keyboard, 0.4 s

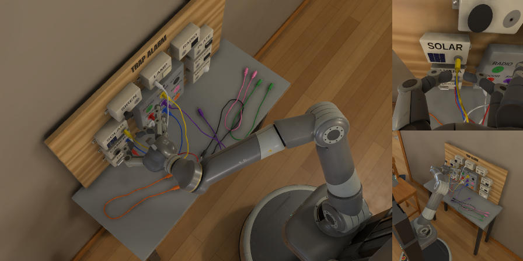R -172 1244 484, -72 39 58, 63 0 78, 21, tips 0 -23 158, 30 125 157, 0 21 160, -30 123 159. Base. Camera 1490, 2 92 38, 100 -3 0

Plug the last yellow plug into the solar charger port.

> x13 thumb 0 6 0 middle 0 -8 0 ring 0 -2 2
